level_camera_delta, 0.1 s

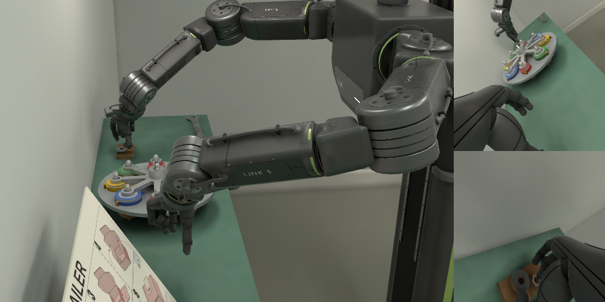R -273 609 1463, 0 100 0, -54 0 84, 27, tips 13 13 91, 13 68 92, 5 37 62, -8 34 56, -18 33 50. L -81 542 891, 0 100 0, 46 0 -89, 62, tips 13 -2 105, 20 -77 106, 5 -77 105, -9 -34 55, -18 -33 50. Base. Camera 1419, 0 39 92, 100 -1 0

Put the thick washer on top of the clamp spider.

R500516500500500500498t500502500i500497500m500500500r500501500l500500500 L500500500500500500501t500500500i500500500m500500500r500500499l500500499 B500500500
